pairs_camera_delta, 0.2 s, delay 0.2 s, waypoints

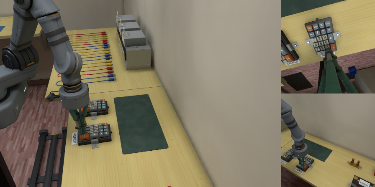R -234 148 966, 2 84 54, 64 41 -65, 2. Base. Camera 687, -1 -84 -54

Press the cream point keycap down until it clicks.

position x=-11 y=-50 z=-32 rotation rx=-0.1 ry=-0.5 rz=+0.3 grip=+46 | base forward=+0 left=-1 turn_left=+0.0
